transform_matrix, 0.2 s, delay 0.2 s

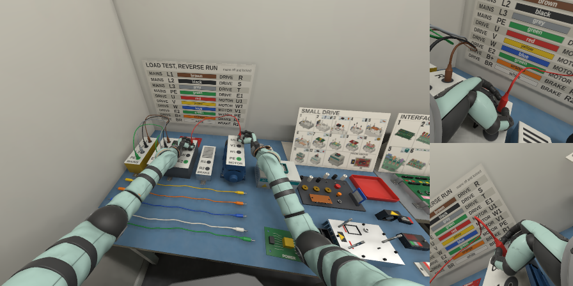R 666 -194 169, 61 77 -16, 79 -61 10, 1, tips 16 29 89, 15 48 91, 6 38 53. L 723 30 92, 39 -82 -41, -90 -43 -1, 10, tips 15 -24 90, 15 -55 91, 5 -36 62. Base. Head -7 36. Camera 134 -11 602, 74 -10 -66, -12 -99 1
right matrix: 0.018 0.789 0.614 0.666 0.193 -0.605 0.772 -0.194 0.981 0.104 -0.164 0.169; gripper: 0.001; thumb: 0.016 0.029 0.089; index: 0.015 0.048 0.091; middle: 0.006 0.038 0.053
left matrix: 0.169 -0.903 0.395 0.723 -0.373 -0.429 -0.822 0.030 0.912 -0.008 -0.410 0.092; gripper: 0.010; thumb: 0.015 -0.024 0.090; index: 0.015 -0.055 0.091; middle: 0.005 -0.036 0.062
base: 0.000 0.000 0.000
head: -0.121 0.620

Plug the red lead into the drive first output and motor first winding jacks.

right matrix: 0.020 0.790 0.613 0.665 0.192 -0.605 0.773 -0.194 0.981 0.103 -0.164 0.165; gripper: 0.000; thumb: 0.018 0.045 0.081; index: 0.019 0.032 0.080; middle: 0.006 0.037 0.053
left matrix: 0.169 -0.903 0.395 0.723 -0.373 -0.429 -0.823 0.030 0.912 -0.008 -0.409 0.092
